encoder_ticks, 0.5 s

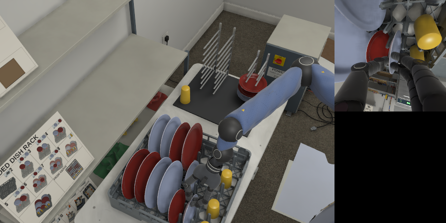R joints 83 7 -96 113 -58 -14 -21, 513 311 902, -4 47 -88, -86 -46 -21, 1, tips 0 -13 177, 15 10 178, -15 11 179. Torso joints 722. Base. Camera -47 712 2219, 59 -30 -75, -47 -88 -1
2990,2130,954,3334,1388,1890,1813,1,0,-13,177,15,10,178,-15,11,179,722,0,0,2048

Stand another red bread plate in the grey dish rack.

3023,2158,989,3371,1342,1922,1924,32,0,-28,176,15,26,178,-15,26,178,722,0,0,2048
